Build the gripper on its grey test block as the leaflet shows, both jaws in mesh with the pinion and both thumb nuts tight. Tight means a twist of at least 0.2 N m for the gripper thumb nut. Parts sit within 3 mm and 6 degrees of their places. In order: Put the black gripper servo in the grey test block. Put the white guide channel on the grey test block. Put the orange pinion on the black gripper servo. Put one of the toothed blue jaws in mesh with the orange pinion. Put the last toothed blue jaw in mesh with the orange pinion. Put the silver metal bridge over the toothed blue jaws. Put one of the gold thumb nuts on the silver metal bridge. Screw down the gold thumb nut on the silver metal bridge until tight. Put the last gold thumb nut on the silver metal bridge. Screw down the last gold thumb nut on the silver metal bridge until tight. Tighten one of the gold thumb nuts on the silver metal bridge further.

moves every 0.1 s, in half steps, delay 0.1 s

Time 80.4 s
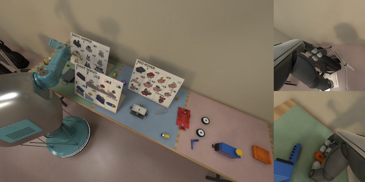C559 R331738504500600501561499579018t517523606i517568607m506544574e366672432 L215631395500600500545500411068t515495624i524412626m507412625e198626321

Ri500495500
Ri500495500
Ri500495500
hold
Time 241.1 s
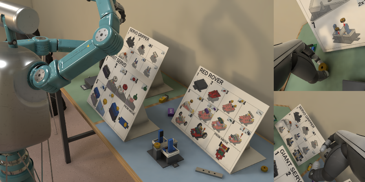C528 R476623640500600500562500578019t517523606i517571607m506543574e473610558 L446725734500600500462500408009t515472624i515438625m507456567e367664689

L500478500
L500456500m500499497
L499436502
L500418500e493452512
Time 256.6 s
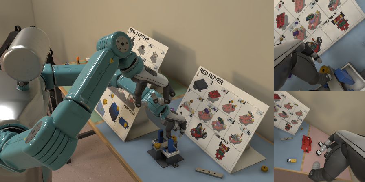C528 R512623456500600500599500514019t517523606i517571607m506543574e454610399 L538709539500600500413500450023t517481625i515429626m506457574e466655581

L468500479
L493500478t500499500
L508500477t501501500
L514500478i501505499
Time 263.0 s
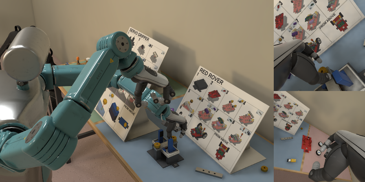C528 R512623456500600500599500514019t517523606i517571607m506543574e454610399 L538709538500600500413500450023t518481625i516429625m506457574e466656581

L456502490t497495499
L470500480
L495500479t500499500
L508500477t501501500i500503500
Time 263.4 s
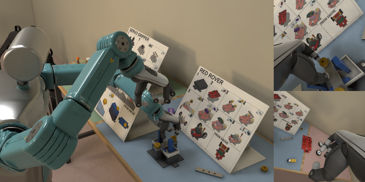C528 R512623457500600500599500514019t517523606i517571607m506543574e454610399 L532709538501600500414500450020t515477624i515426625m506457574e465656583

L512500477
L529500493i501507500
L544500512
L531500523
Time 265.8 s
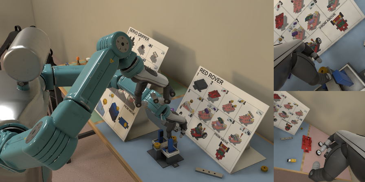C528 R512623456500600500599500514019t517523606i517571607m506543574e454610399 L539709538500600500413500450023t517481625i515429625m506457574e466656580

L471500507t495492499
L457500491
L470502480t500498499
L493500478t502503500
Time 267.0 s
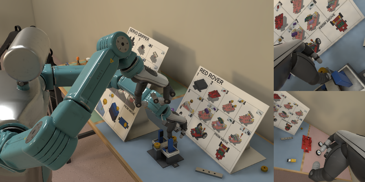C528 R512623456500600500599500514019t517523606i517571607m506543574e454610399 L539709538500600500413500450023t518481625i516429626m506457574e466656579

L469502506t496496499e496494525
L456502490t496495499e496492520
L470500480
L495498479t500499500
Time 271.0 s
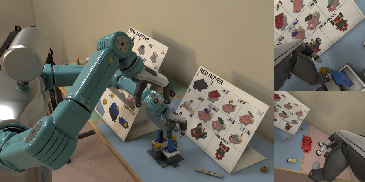C528 R512623456500600500599500514019t517523606i517571607m506543574e454610399 L539709538500600500413500450023t517481625i515429625m506457574e466656579

L491500518t495494499
L472502506t495493499
L456502488t496493499
L470500480t500498499
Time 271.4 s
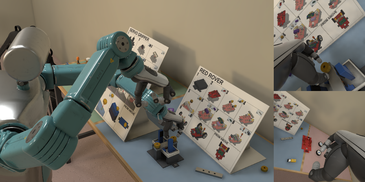C528 R512623457500600500599500514019t517523606i517571607m506543574e454610399 L533709538500600500414500450017t512475624i515429625m506457574e465656583

L495498479t502502500
L507500479t503503500i500503500
L511500479i501505500
L531500494i501507499
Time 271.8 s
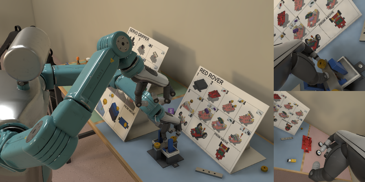C528 R512623457500600500599500514019t517523606i517571607m506543574e454610399 L534709535500600500414500449021t515477624i514424626m506457574e466656580

L544500512i501508499
L530500520i500503499
L505500521i500499500e499494515
L493500521e496492525
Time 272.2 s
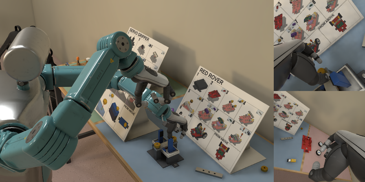C528 R512623456500600500599500514019t517523606i517571607m506543574e454610399 L539709537500600500413500450021t516480624i515430625m506457574e467656577

L487502520
L469500506t497496500
L456500490t497495500
L470500480t499498500
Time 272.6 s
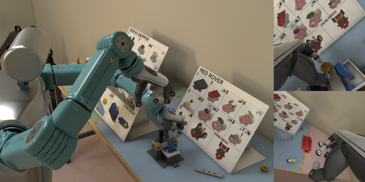C528 R512623457500600500599500514019t517523606i517571607m506543574e454610399 L534709539500600500414500450020t515478624i515429625m506457574e466656582

L495500479
L508502477t500501500i500503500
L512500477i500505500
L529500493i501507500
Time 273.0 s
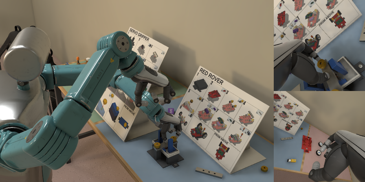C528 R512623457500600500599500514019t517523606i517571607m506543574e454610399 L534709535500600500414500449022t515477624i514424626m506457574e466656581

L544500512i501508499
L531500523i501504500
L507500522i500500499
L493500521i500498500
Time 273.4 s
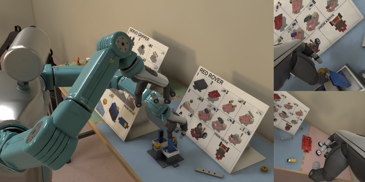C528 R512623456500600500599500514019t517523606i517571607m506543574e454610399 L539709537500600500413500450021t516480625i516430625m506457574e467656577

L487502520
L469502506t497496499e497494523
L456500490t497495499e496492520
L470500480
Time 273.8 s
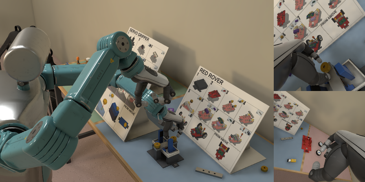C528 R512623457500600500599500514019t517523606i517571607m506543574e454610399 L535709539500600500414500450020t515478624i516429625m506457574e466656582

L495500479t500499500
L508502477t500501500i500503500
L512500477i500505500
L529500493i501507499
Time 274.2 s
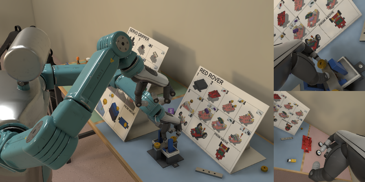C528 R512623457500600500599500514019t517523606i517571607m506543574e454610399 L534709535500600500414500449022t515477624i514424626m506457574e466656580

L544500512i501508499
L529500522i500503499
L505500521i500499500
L493500521
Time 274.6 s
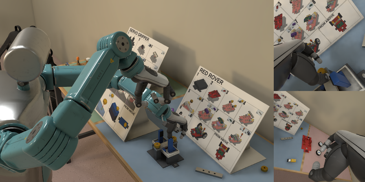C528 R512623456500600500599500514019t517523606i517571607m506543574e454610399 L539709537500600500413500450021t516480624i515430625m506457574e467656577

L487502520t498497500
L469502506t497496500
L456500490t497495500e497494519
L470500480t499498500
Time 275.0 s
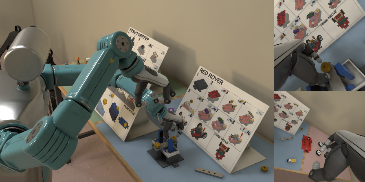C528 R512623457500600500599500514019t517523606i517571607m506543574e454610399 L534709539500600500414500450020t515478624i516429625m506457574e466656582

L495500479
L508500477t501501500i500503500
L512500477
L529500493i501507500
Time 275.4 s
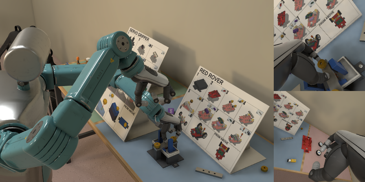C528 R512623457500600500599500514019t517523606i517571607m506543574e454610399 L534709535500600500414500449022t515477624i514424626m506457574e466656581

L544500512
L532500521i500503500
L506500519i499500500
L497500514
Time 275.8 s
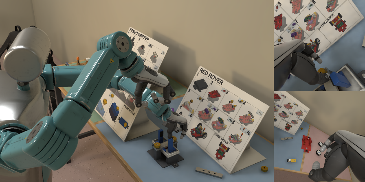C528 R512623456500600500599500514019t517523606i517571607m506543574e454610399 L539709537500600500413500450021t516480625i515430626m506457574e467656577

Li500499500
Lt496496499
hold
L499502506t495494499
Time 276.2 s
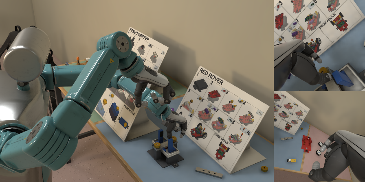C528 R512623456500600500599500514019t517523606i517571607m506543574e454610399 L539709538500600500413500450023t518481625i515429626m506457574e467656579

L495502513
L489500517t494494499
L472500506t495493499
L458500489t496493499e495494518
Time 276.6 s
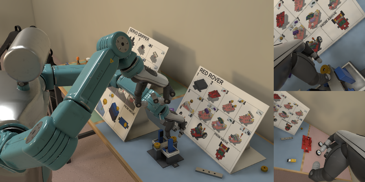C528 R512623457500600500599500514019t517523606i517571607m506543574e454610399 L536709539500600500414500450019t513477624i515429626m506457574e466656582

L470500480t500498500
L492500480t503502501
L507502479
L514500478t502503500i500505499
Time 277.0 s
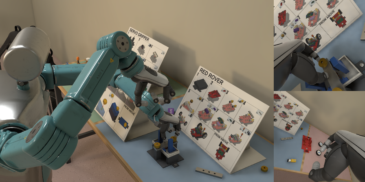C528 R512623457500600500599500514019t517523606i517571607m506543574e454610399 L533709536500600500414500449020t514476624i514424626m506457574e466655582

L530500491i501506499
L544500512i501507499
L529500522i500503500
L505500521i500500501
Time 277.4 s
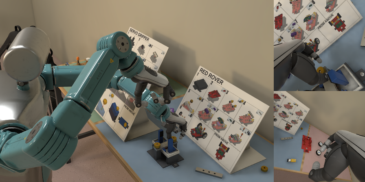C528 R512623456500600500599500514019t517523606i517571607m506543574e454610399 L539709536500600500414500450020t515478624i515430625m506457574e467656577

L493500521i500499500
L487500520t498497500
L469502506t497495500
L456502488
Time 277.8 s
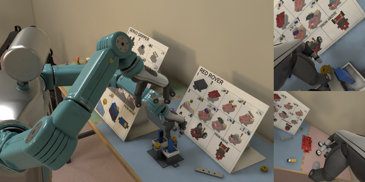C528 R512623456500600500599500514019t517523606i517571607m506543574e454610399 L537709539500600500414500450022t516481625i515429625m506457574e466656581

L470500480e499494502
L495498479t500501500
L508500477t500501500i500503500
L512500477i500505500
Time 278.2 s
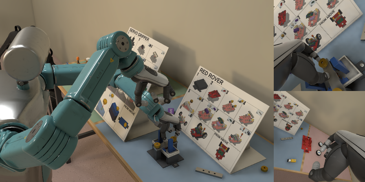C528 R512623457500600500599500514019t517523606i517571607m506543574e454610399 L533709536500600500414500449022t515477624i514424626m506457574e466656581

L529500493i501507500
L544500512i501508499
L531500523i500503500
L505500521i500499500
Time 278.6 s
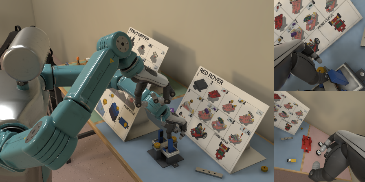C528 R512623456500600500599500514019t517523606i517571607m506543574e454610399 L539709536500600500414500450020t515478625i515430625m506457574e467656577

L493500521
L487502520
L469502506t497495499
L456500490t497494499
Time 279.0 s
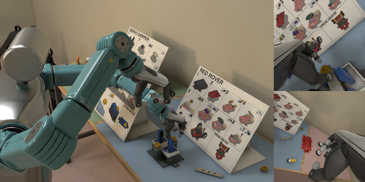C528 R512623457500600500599500514019t517523606i517571607m506543574e454610399 L536709539500600500414500450021t515479625i515429626m506457574e466656582

L470500480t499498500e501494503
L495500479
L508500477t501501500
L512500477i501505499
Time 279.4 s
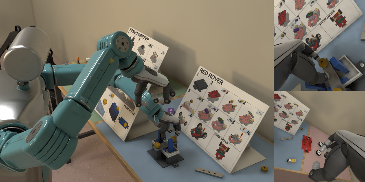C528 R512623457500600500599500514019t517523606i517571607m506543574e454610399 L533709536500600500414500449022t514477625i514424626m506457574e466656581

L529500493i501507499
L544500512i501508499
L531500523i500503500
L505500521i500499500
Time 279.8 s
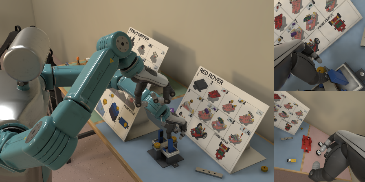C528 R512623456500600500599500514019t517523606i517571607m506543574e454610399 L539709536500600500414500450019t515478624i516430625m506457574e467656577

L493498521
L487500520t497497500
L469502506t495496499
L455500492t494495499
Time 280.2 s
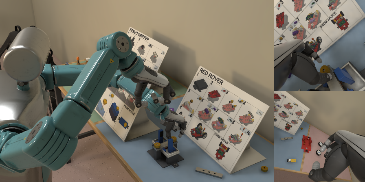C528 R512623456500600500599500514019t517523606i517571607m506543574e454610399 L537709539500600500414500450022t517480625i516429625m506457574e466656581

L470500480t498498500
L495500479t500501500e504494484
L508500477i500503500
L514500478t501501500i500505500
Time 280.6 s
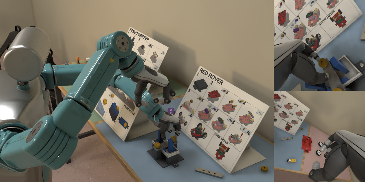C528 R512623457500600500599500514019t517523606i517571607m506543574e454610399 L533709536500600500414500449021t514477624i514424626m506457574e466656582

L530500491i501507499
L544500512i501507499
L529500522i500503500
L505500521i500500501
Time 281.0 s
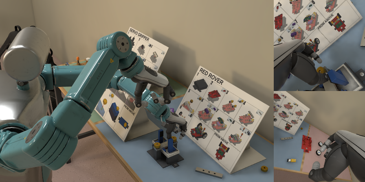C528 R512623456500600500599500514019t517523606i517571607m506543574e454610399 L539709536500600500414500450020t515478624i515430625m506457574e467656577

L497500514i500499500
Lt498497500i500499500
Lt496496500
hold
L499500506t495495499
L495502513t494495499
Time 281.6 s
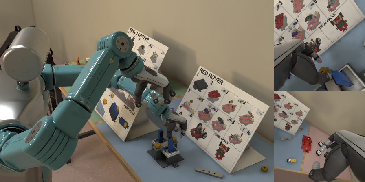C528 R512623456500600500599500514019t517523606i517571607m506543574e454610399 L539709538500600500413500450022t518480625i515429626m506457574e466656579

L489502517t494494499
L471502507t493494499
L456500493
L470500480t499498499e501494503
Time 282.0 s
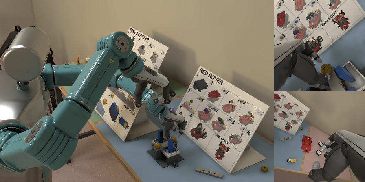C528 R512623457500600500599500514019t517523606i517571607m506543574e454610399 L535709539500600500414500450018t512476624i515429626m506457574e465656583

L495500479t503502500
L508500477
L513500480i501505499
L529500493t501502500i501507499
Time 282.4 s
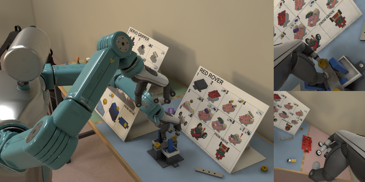C528 R512623457500600500599500514019t517523606i517571607m506543574e454610399 L533709536500600500414500449021t514476624i514424626m506457574e466656581

L544500512i501507499
L530500520i500503500
L505500521i500499500
L493498521t500498500
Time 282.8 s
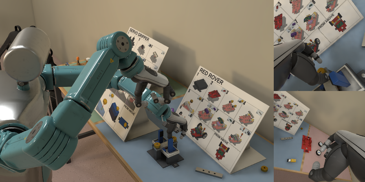C528 R512623456500600500599500514019t517523606i517571607m506543574e454610399 L539709537500600500413500450021t516480624i516430625m506457574e467656578

L487500520t498497500
L469502506t496496500
L456500490t496495500
L470500480t499498500e500494500
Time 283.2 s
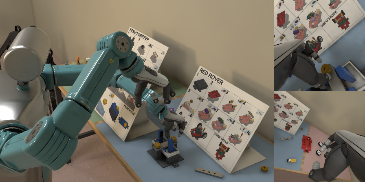C528 R512623457500600500599500514019t517523606i517571607m506543574e454610399 L536709539500600500414500450021t516479624i516429625m506457574e466656582

L495500479
L508500477t501501500i500503500
L514500478
L530500491i501507500
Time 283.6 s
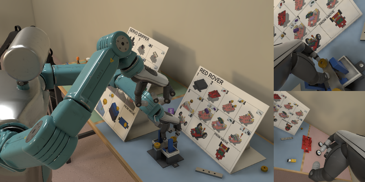C528 R512623457500600500599500514019t517523606i517571607m506543574e454610399 L533709536500600500414500449022t515477625i514424626m506457574e466656580

L544500512i501507500
L529500522i500503500
L505500521i500499500
L493500521
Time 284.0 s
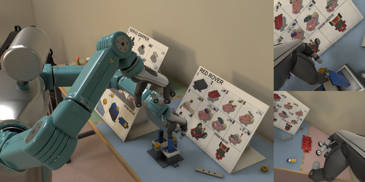C528 R512623456500600500599500514019t517523606i517571607m506543574e454610399 L539709537500600500413500450021t516479625i516430626m506457574e467656577

L487500520t497497500
L469502506t496496499
L456502490t496495499
L470500480
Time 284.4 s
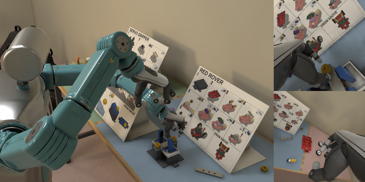C528 R512623457500600500599500514019t517523606i517571607m506543574e454610399 L536709539500600500414500450021t515479625i516429626m506457574e466656582

L495500479t501500500e506492485
L508500477t501501500i500503499
L514500478i501505499
L530498491i501507499
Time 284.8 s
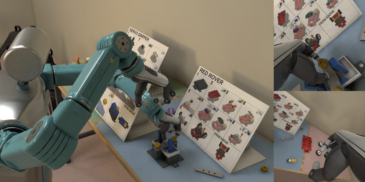C528 R512623457500600500599500514019t517523606i517571607m506543574e454610399 L533709536500600500414500449022t515477624i514424626m506457574e466655581

L544500512i501507499
L531500523i500503500
L506500523i499500500
L493498521
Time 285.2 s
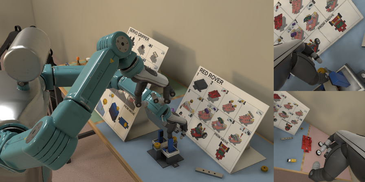C528 R512623456500600500599500514019t517523606i517571607m506543574e454610399 L540709537500600500413499450021t516479624i516430625m506457574e467656577

L487500520t497497500
L469502506t496496500i500499501
L456500490t495494499i500499500
L468500479t499498500
